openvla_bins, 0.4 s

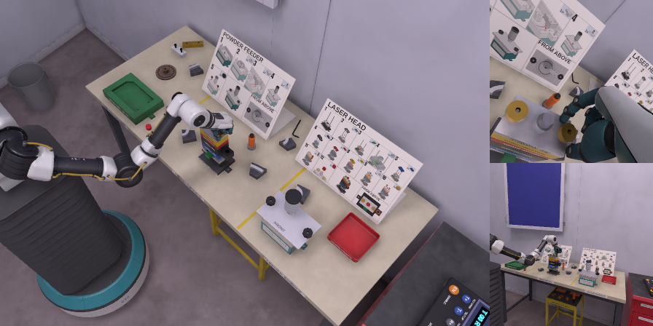R -90 -111 1602, 0 55 84, 81 -49 32, 10, tips 1 30 125, 29 65 126, 7 44 70, -10 42 62, -21 41 55. Base. Camera 1503, 0 -55 -84

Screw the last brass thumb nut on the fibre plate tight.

128 128 128 128 128 128 0 139 136 128 122 118 126 128 128 128 128 128 128 128 128 128 128 128 128
